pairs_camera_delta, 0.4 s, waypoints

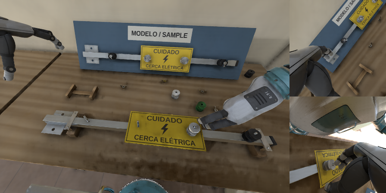R 192 60 320, -16 37 92, -89 35 -29, 47, tips 15 16 124, 21 77 125, 4 78 126. L -305 -98 335, 0 63 78, -36 72 -59, 96, tips 15 33 110, 21 -126 110, 4 -126 112. Base. Head 6 51. Camera 412, 0 -63 -78

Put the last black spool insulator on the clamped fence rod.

R: position x=+80 y=-49 z=+50 rotation rx=-4.7 ry=+19.7 rz=+24.0 grip=+1 thumb thumb_x=+0 thumb_y=+0 thumb_z=+0 index index_x=+0 index_y=+0 index_z=+0 middle middle_x=+0 middle_y=+0 middle_z=+0 | L: position x=+0 y=+0 z=+0 thumb thumb_x=+0 thumb_y=+0 thumb_z=+0 index index_x=+0 index_y=+0 index_z=+0 middle middle_x=+0 middle_y=+0 middle_z=+0 | base forward=+0 left=+0 turn_left=+0.0 | head pan=+0.1 tilt=+0.0
